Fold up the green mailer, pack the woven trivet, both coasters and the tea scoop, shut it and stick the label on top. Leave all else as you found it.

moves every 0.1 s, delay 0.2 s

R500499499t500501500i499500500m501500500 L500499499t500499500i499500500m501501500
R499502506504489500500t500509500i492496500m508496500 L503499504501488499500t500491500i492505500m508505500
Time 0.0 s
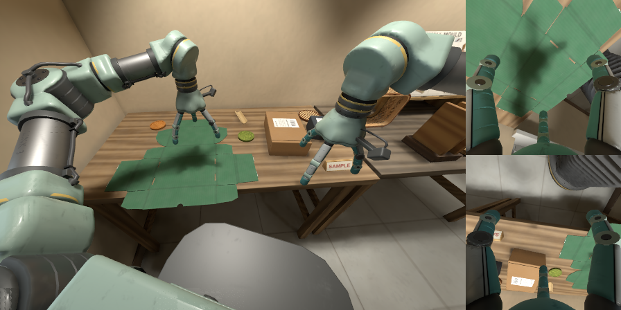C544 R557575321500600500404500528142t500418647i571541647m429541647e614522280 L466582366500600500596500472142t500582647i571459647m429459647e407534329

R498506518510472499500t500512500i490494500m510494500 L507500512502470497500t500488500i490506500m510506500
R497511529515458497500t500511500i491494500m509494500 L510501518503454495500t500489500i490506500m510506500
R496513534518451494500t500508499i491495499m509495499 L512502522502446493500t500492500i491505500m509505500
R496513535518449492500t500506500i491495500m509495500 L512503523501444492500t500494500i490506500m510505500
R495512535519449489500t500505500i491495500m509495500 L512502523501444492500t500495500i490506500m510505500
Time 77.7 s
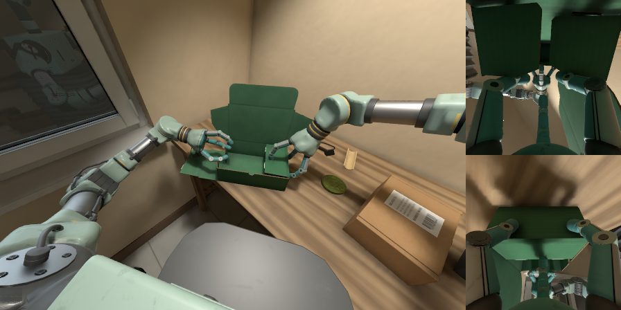C544 R546604348465594506438481424089t500446647i545526647m455526647e605527290 L493598360595525480504552585049t500531646i525481646m471483646e399595314

R498510500498500487500t500503500i496498500m504498500
R499509500498500489500t500510499i487492498m514492498
R500508499498500491500t500515498i482490497m518489497
R501507499499500493500t500507499i490495499m510494499
R501505499499500494500t500499500i499501500m502499500
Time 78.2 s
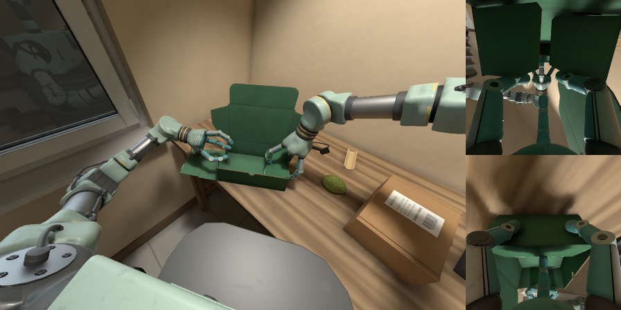C544 R546609348482598502435490424073t500454646i538520646m462522646e596524294 L494598360595525480504552585049t500531646i525481646m471483646e399595314

R500505499499500495500t500497501m498501501
R500506499499500495500
R501506499499500495500t500507500i493498500m506496500
R502506498499500495500t500508499
R502506498499500495500m507496499
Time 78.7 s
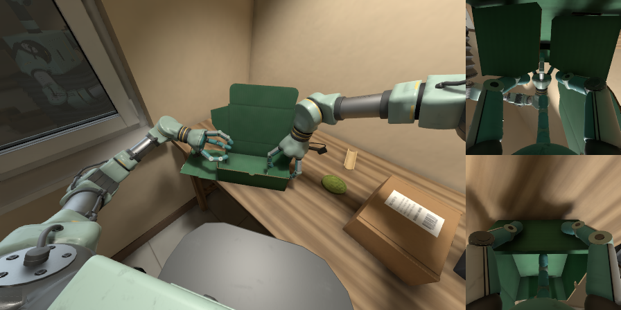C544 R546611348490600501435494424070t500455647i537520646m463521646e592523296 L494598360595525480504552585049t500531646i525481646m471483646e399595314

R502505499t500506499i493497499m508496499
R501504499500500497500t500505500i494498499m508496499
R502504499500500497500t500505500i494498499
R502504498500500497500t500505500i494498499m507496499
R502504499499500497500i494498499m506496499
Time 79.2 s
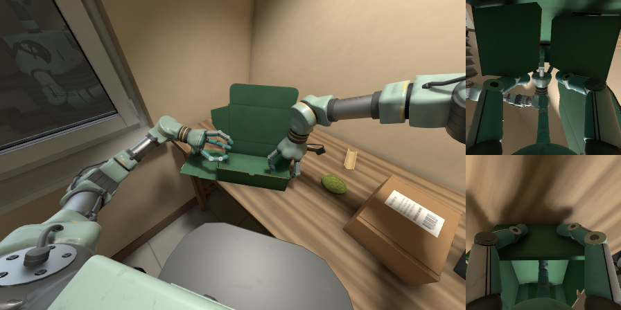C544 R547613348496600500434497424054t500464646i530516645m470517646e589523298 L494598360595525480504552585049t500531646i525481646m471483646e399595314

R502504499t500504499i494498499m506496499
R502503499499500498500t500505499i494498499m507496499
R502502498t500505499i493498499m507496499
R502501498t500506499i493497498m507496498
Rt500506499i492497498m508496498
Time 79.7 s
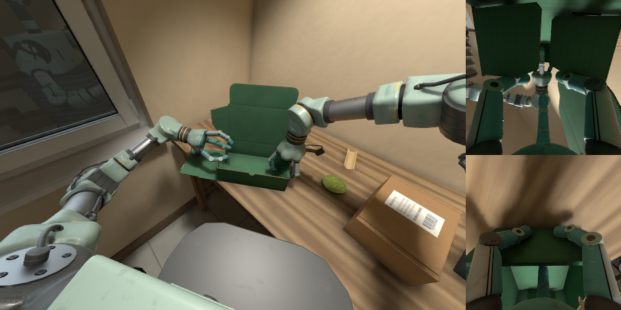C544 R548615348499600499434499424041t500470645i524513645m476514645e587523299 L494598360595525480504552585049t500531646i525481646m471483646e399595314

R502500499t500507499i491496498m510495498
R503500499t500507499i491496498m511495497
Rt500507498i490496497m513493495
R503500498t500508498i489497497m516491494
R503501498t500508497i490498496m517490492
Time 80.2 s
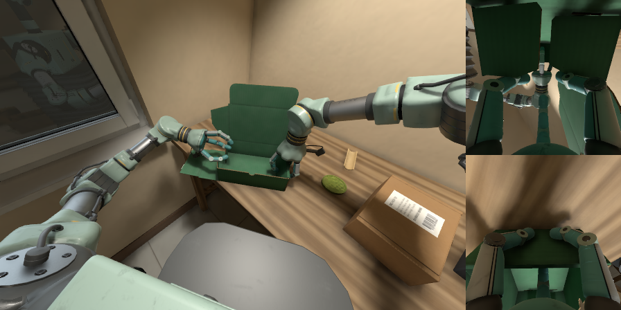C544 R549615348499600499434499424032t500476645i519508644m477513645e588523298 L494598360595525480504552585049t500531646i525481646m471483646e399595314

R504501498t500508497i489498496m519489492
Ri489498495m519489491
R504501498t500508497i488498495m521488490
Ri488499495m522487489
R505501498t500509496i487495493m520489490
R505500499t500510496i486495493m522488490
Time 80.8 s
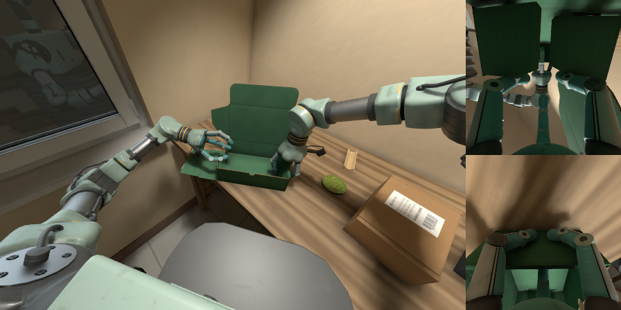C544 R549615347499600499435498424027t500479644i516507643m477512645e589523298 L494598360595525480504552585049t500531646i525481646m471483646e399595314

R504499499t500510495i486494492m523488489
R504497499t500510495i487496493m524487488
R503495498t500510495i487497493m525486487
R503494498t500510495i487497493m526485486
R502494498t500511494m527485485
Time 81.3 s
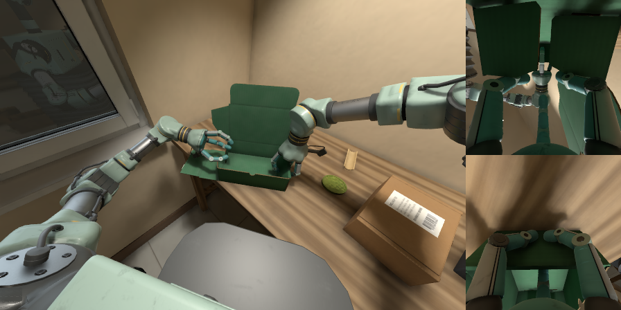C544 R550615347499600499434498425022t500482643i512502641m477513645e589523298 L494598360595525480504552585049t500531646i525480646m471483646e399595314

R502495499t500511494i486497492m528484485
Rt500512494i486497492m528484484
Rt500512494i485497491m529483483
hold
hold
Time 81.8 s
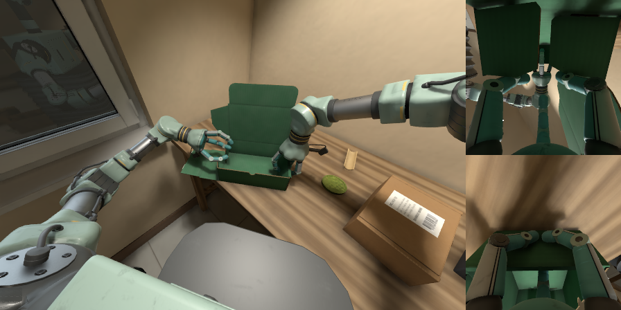C544 R550613347499600499434498425020t500483642i510500640m477513645e589522297 L494598360595525480504552586049t500531646i525481646m471483646e399595314

hold
Ri488499493m526485484
hold
Rt500511495i486497493m522487486
Rt500511495
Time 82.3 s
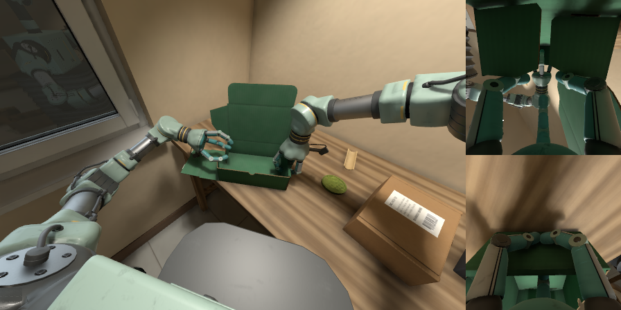C544 R550613347499600499434499425006t500488640i506498637m488507642e589522297 L494598360595525480504552586049t500531646i525481646m471483646e399595314

R500497499
R500495499
R500494499t500511494
R500494499
R500495499
hold
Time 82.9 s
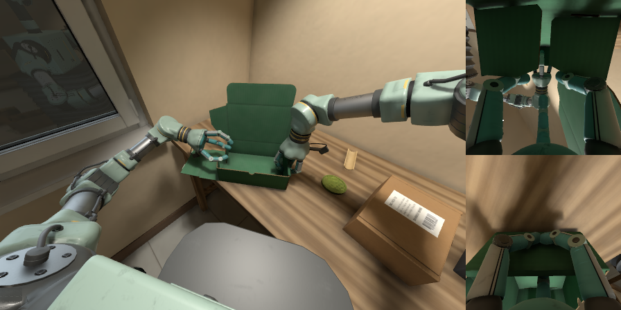C544 R550612347499600499434499425006t500488642i506498638m488507643e589521297 L493598360595525480504552586049t500531646i525481646m471483646e399595314

hold
hold
R501500499t500510494i488497492m521488485 L503504500
R501502499t500503498i496501498m512493492
R501503499t500492503i509508505m498501500 L504504500500499500500
R502503499t500486505i516513508m490505503 L504504500
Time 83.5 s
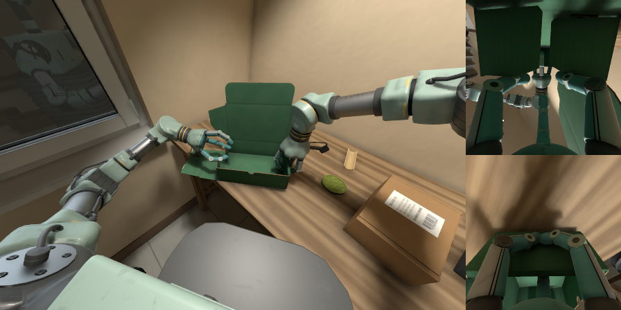C544 R550611347499600499434499425006t500488642i506498638m488507643e589521297 L494598360595525480504552586049t500531646i525481646m471483646e399595314

R502503499t500486505i518514508m489506503 L504504500
R502501499t500490503i513511505m490506503 L503504500500499500500
R500490501t500488501i512509502m488507501
R498477504t500497500i503503500m496502500
R497468506t500491500i508505500m492505500
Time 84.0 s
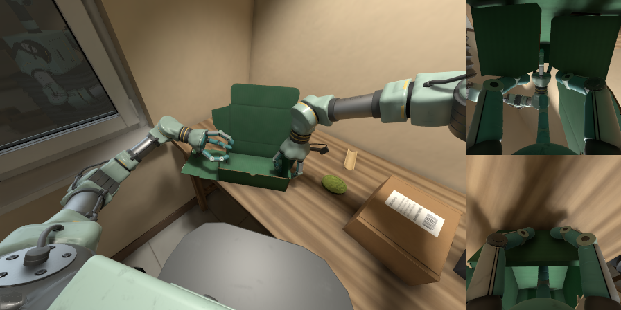C544 R551613347499600499434499425038t500473647i524513647m477513647e589522297 L494598360595525481504552586049t500531646i525480646m471483646e399595314

R498465506t500493500i506504500m494504500
R499465505i506504500
R498466504
R491476506
R485489506m499500500
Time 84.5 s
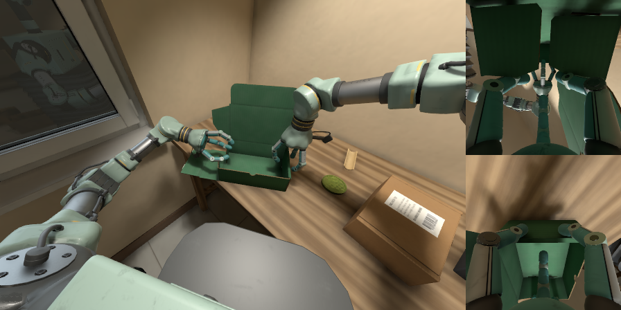C544 R550600350499600499434499425060t500462647i533519647m468519647e587515295 L494598360595525481504552585049t500531646i525480646m471483646e399595314

R486502505
R493510502
R498514500e496507505
R501514499 Le505505500
R501509499
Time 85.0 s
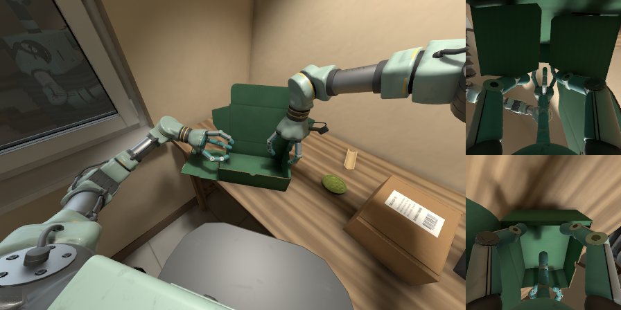C544 R545597352499600499434499425062t500461647i534519647m467519647e583515297 L495598360595525481504552585049t500531646i525480646m471483646e399595314

R501507498t500499500
hold
hold
hold
hold
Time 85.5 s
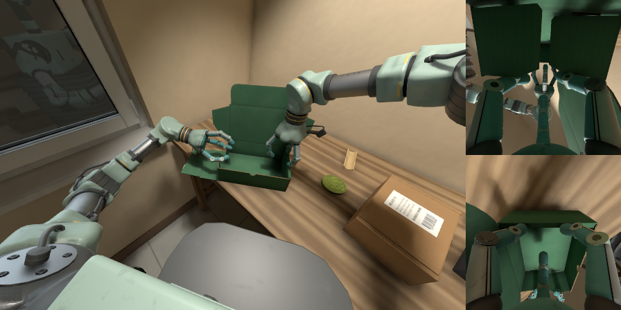C544 R545599353500600500434500425062t500462646i534520646m467519647e582515298 L495598360595525481504552586048t500531646i524481645m471483646e400596314

R501494498 L502502501
R498485499t500499501 L502500500
R483487502 L507499499
R467498504 L510498498
R464521503 L511492498
R474539503 L504487498498499501500
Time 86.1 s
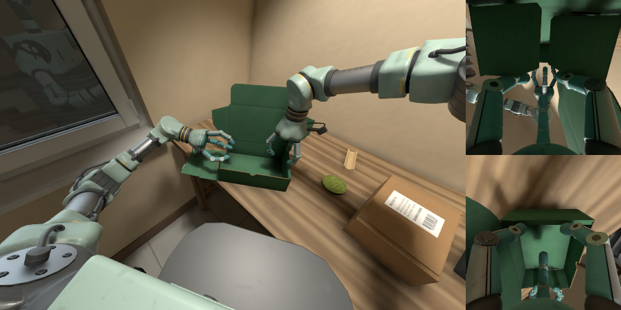C544 R542596353499600499434499424062t500461647i534520647m467519647e578514298 L495598360595525481503552585050t500533646i526482646m471483646e400596314

R487549501 L481488494490495507500
R496549499501501501500 L455493490481490513500t500499500
R500541498 L436497486473486518500t500495499i496503499m505503499
R500530497 L429497485470484519500t500497500i498501501m502502500
R500517498 L428497485470482519500t500495499i495503499m506504499
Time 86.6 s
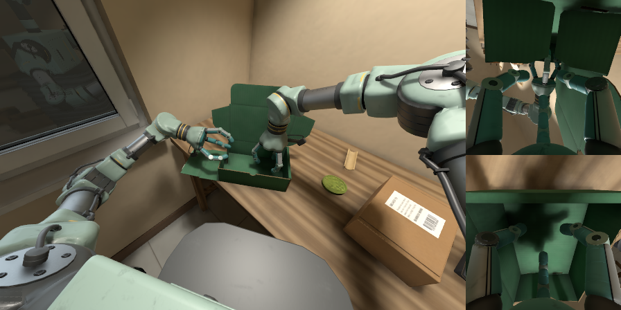C544 R533614353499600499434498425062t500461647i534520647m466519647e574526303 L488595358593532484492563577052t500534647i529483646m471483646e390589309

L430499486470480519500t500490497i488507496m512507496
L435507487469478518500t500499500i499501500m501501500
L441518486467475516500t500503501m497498501
L448530486467473514500i506497503
L455538486468471512500
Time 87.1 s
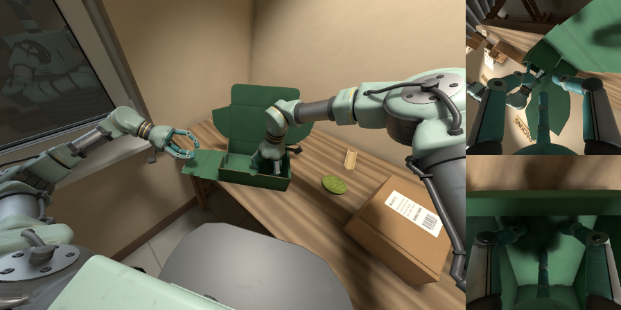C544 R534619354499600500434499425062t500461647i534519646m466519647e574528305 L458597353586551491454582534034t500526645i521487645m479488645e372571295

L463544487471472510500
Rt500500499 L470546489474475508500
L482546492483482505500
L492543495491490503500
Rm500501500 L499530497
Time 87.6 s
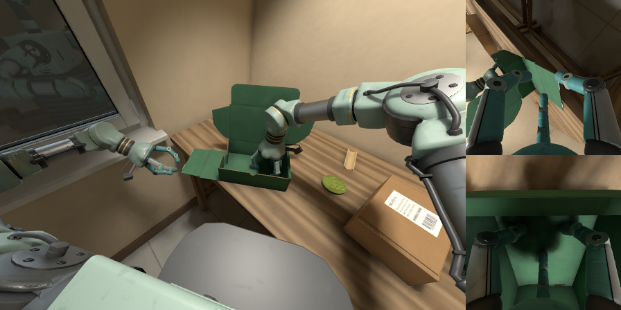C544 R534619354499600500434499425062t500461646i534519646m466519646e574528305 L440615348579562499440576475044t500530646i526485647m474485646e365562286

Rt500501501
Rt500500501m501500500
Rt500503500i495497499m506497499
Rt500507499i490494498m510494498
Rt500506499i491495498m508496498
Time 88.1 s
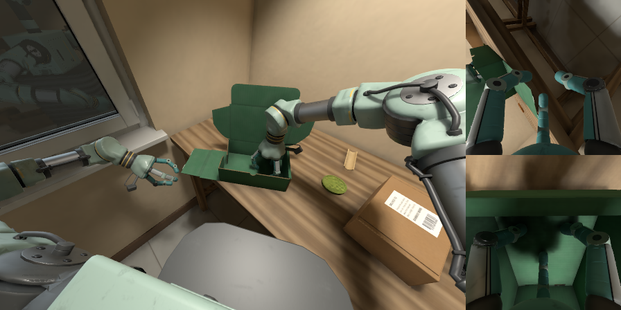C544 R534619354499600499434499425062t500461646i534520646m467519646e574528305 L439625347578563501441574468044t500530646i526485647m474485646e366565286

Rt500504500i496498500m502499500
Rt500497501i507504502m492504502 L501498499
L501498500
Rm493504501
Rt500497501i507504501m494504501
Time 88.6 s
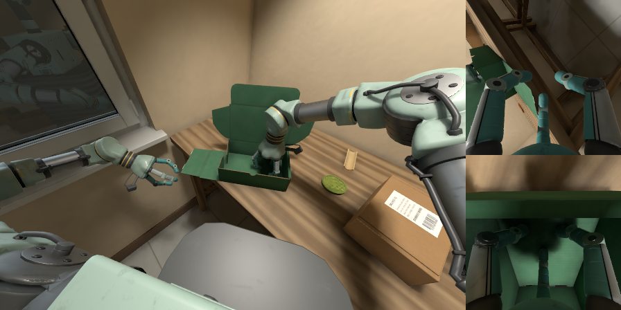C544 R534619354500600500434500425052t500463646i528516645m472516646e574528305 L439625347578563501440574468044t500530646i526485647m474485646e366565285

hold
Ri507504501m495503501
Rt500497501
Ri505503502 L505501498
Ri504503502 L512506496
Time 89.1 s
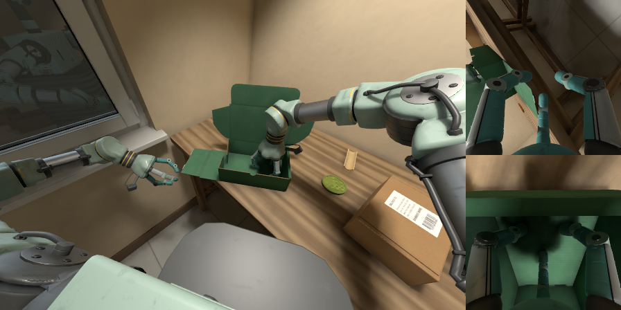C544 R534619354499600500434500425061t500462646i533519646m467519646e574528305 L439625347578563501440574468044t500530646i526485647m474485646e366565286

Rt500497501m497502501 L519507495
L524505494
L522498495
Rt500497501 L515491496
Rm499501501 L507481499501502500500
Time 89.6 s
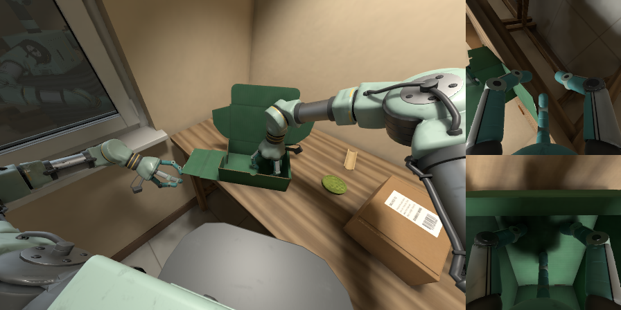C544 R534619354499600500434499425063t500462647i534519646m465520647e574528305 L445627346578563501440574468044t500530646i526485647m474485646e367568287

L502472503504504500500
L502467509509509500500t500502500i502499500m498498501
Rt500497501i503504502 L504467517514513500500
Rm500501501 L507470523519518501500t500503500i503498500m496497501
Ri503504501 L509472526523523502500m496497500
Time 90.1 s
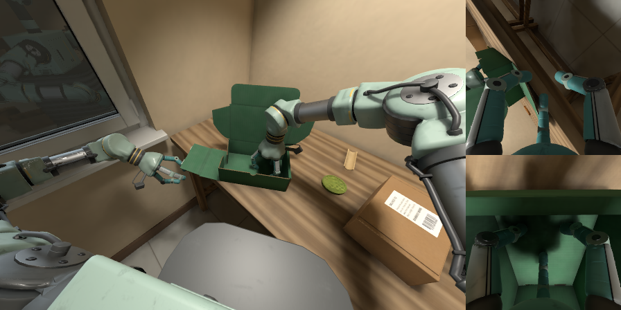C544 R534619354499600500434499425063t500461647i534519647m465520647e574528305 L448618347578563500439575477046t500531646i527485647m473485646e367567289

Rm500501500 L511473524526526502500t500504500i504498500m494495500
L513474519528529501500m494495500
L516475514529529501500t500505500i504497500m493494500
L519476511529529501500i503498500m494495500
Rm501500500 L522477509528529501500t500505500i504497500m493494500
